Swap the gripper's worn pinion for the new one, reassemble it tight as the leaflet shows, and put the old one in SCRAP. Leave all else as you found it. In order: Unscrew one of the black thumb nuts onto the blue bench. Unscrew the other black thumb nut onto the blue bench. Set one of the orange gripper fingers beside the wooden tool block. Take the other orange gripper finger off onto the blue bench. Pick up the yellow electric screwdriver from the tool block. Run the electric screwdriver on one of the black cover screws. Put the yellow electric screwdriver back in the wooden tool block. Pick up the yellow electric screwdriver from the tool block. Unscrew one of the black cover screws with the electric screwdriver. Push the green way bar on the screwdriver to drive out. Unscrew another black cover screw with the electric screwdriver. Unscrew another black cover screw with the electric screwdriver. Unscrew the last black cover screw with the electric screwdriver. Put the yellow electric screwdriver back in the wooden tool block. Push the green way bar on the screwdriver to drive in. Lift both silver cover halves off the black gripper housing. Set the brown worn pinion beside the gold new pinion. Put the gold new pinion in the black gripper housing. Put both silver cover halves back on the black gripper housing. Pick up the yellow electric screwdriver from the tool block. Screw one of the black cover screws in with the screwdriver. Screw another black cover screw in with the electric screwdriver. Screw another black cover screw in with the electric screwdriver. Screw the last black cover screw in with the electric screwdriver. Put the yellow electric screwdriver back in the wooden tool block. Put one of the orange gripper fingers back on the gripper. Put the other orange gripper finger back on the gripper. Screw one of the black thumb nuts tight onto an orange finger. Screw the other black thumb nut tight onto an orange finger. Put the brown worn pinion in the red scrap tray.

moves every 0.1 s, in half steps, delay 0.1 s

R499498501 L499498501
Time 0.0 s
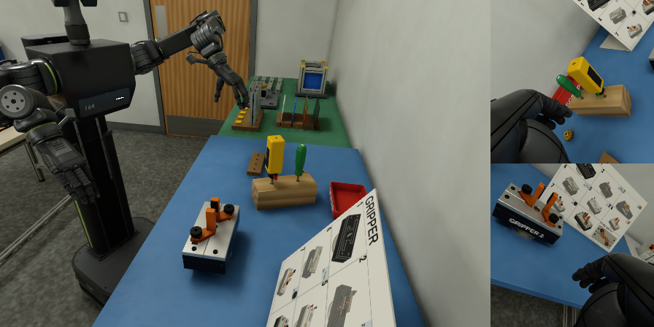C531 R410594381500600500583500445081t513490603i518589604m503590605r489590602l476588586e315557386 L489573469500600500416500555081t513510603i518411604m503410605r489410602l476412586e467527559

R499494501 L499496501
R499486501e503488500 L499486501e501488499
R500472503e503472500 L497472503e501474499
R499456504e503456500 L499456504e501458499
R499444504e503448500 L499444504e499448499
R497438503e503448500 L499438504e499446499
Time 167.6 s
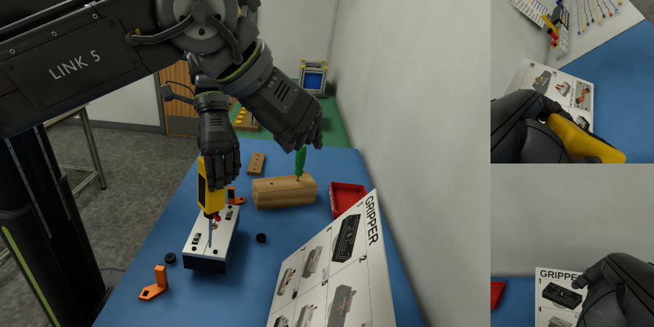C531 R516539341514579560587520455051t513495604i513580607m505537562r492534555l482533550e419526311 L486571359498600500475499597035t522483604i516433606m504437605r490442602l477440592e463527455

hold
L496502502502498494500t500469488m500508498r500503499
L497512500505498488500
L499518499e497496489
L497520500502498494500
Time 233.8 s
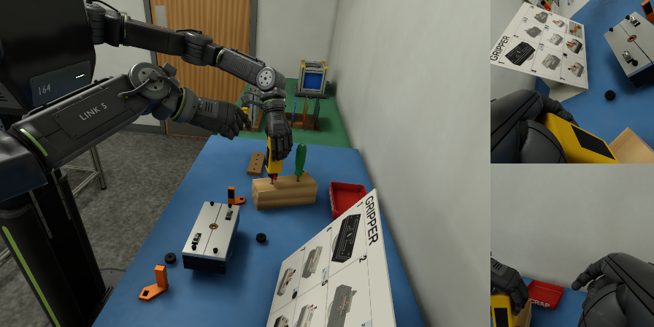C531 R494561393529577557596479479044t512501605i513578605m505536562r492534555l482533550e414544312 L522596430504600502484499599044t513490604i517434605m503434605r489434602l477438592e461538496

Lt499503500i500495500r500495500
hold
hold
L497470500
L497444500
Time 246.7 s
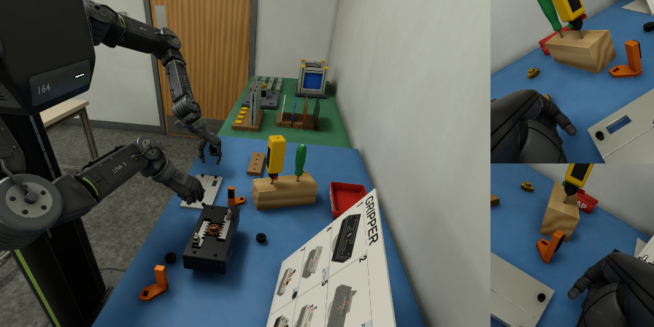C531 R464626414504597525599500484022t513515605i513564605m505536563r492534555l482533550e414572335 L473626467496597474401500515023t513485604i513436605m505463562r491466555l482467550e425542539

hold
Li500499500
Lt500505501i501493501m499500508
Lt500514501i503484501m499491526
Lt500521500i505482500m499468539
Lt500520498i505484498m500455533
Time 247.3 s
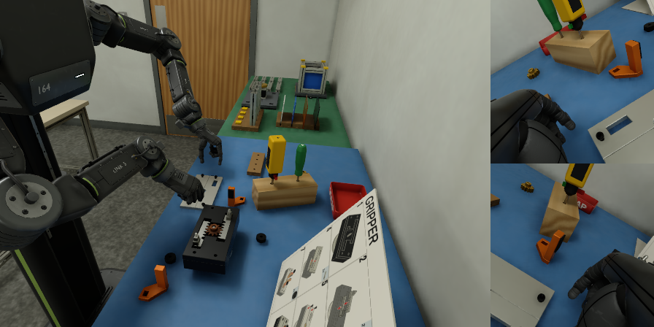C531 R464625414504597525599500484022t513515605i513564605m505536563r492534555l482533550e414572335 L473626467496597474401500515040t512494606i515424607m504460581r491466555l482467550e425542539

Li504490498m501459516
Lm501475503
Lm501488499
hold
R486492482 L500490479501508499500t500496501i500507501m500505499
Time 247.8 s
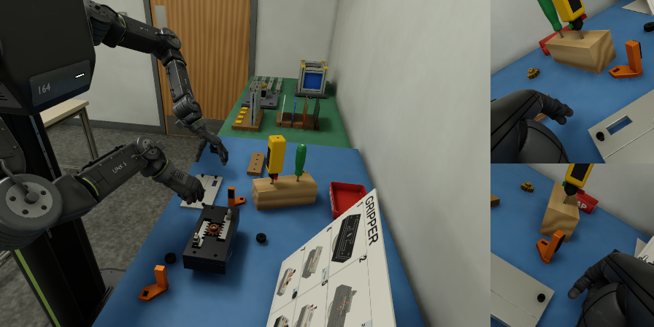C531 R464625414504597525599500484022t513515605i513564605m505536563r492534555l482533550e414572335 L473626467496597474401500515081t512510603i520411604m505411605r491466555l482467550e425542539

R462482450 L506474433504526496500t500490501i500511501m500512500
R440472417e451470416 L510458389508540494500t500487501i500513500m500512500e567506455
R426468400e437458402 L512450363509550492500t500487500i501511500m500513500e585502437
R423466394e428448401 L514448357509552492500t500489500i501511500m500512500e592494427
R422466396e418440406 L514448360509552492500t500488500i500512500m500512500e593490417
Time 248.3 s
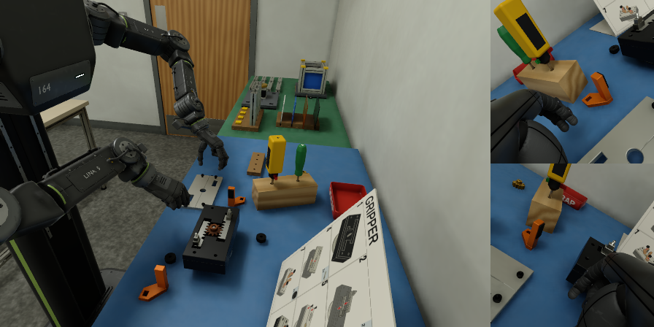C531 R455621400505597525599499484022t513515605i513564605m505536563r492534555l482533550e407568323 L475619448494598480408503538056t513495605i520427605m505427605r491466555l482467550e434543533

R433472413e427444422 L513450362508552491500t500487500i500511500m500511500e592482405
R456482447 L513454362509554490500t500491499i499503499m500504499l500500499
L513462359509554490500t500501500i500501500m500501500l500501500
R494498495 L516468356511554491500t500499500i500502500m500502500
L516474356509554492500t501490498i500505499m500505499l501500500e568454357
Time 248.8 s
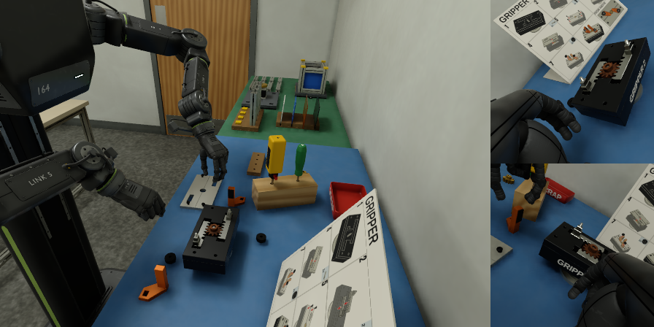C531 R444616387504597525599500484022t513515605i513564605m505536563r492534555l482533550e394559309 L479610418494599490431504572035t512484604i520437605m505437605r491466555l482467550e454539511

L514478355508554491500t503473492i499513497m500513496r500500498l501499498e556446346
L514478355508554491500t500499500i500500501m500501500r501500500l500499500e540444340
L514480355509554490500t499508502i500497501m500497502r500500501e521456337
L513482377508546491500r500500501l500500501e505484368
L505488425502528494500
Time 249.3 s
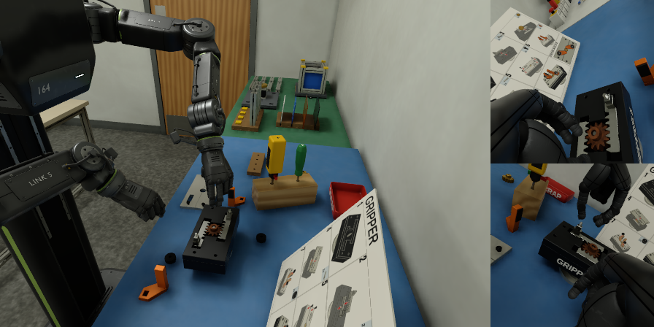C531 R444616386504597525599500484022t513515605i513564605m505536563r492534555l482533550e394559309 L483605386498600500466500594023t513477604i520442605m505442605r492466555l482467550e466529478

hold
L499496499
L499498504
hold
hold
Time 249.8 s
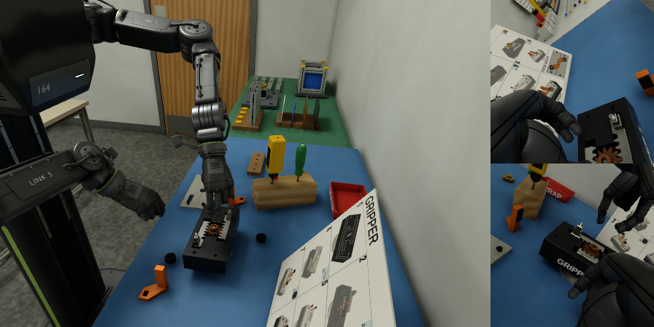C531 R444616386504597525599500484022t513515605i513564605m505536563r492534555l482533550e394558309 L484604379500600500474500597027t512481604i519441605m505441605r492466555l482467550e465529468

hold
R500500503 L497500503
L498500506
hold
hold
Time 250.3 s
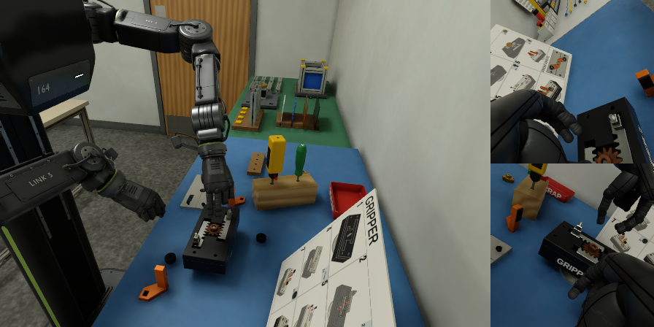C531 R445616386504597525599500484022t513515605i513564605m505536563r492534555l482533550e394559309 L484605379500600500474500597027t512481604i519441605m505441605r492466555l482467550e465529468

hold
hold
L497526503
L499552504
L499566504
L499560501t500498500i500502500m500503500
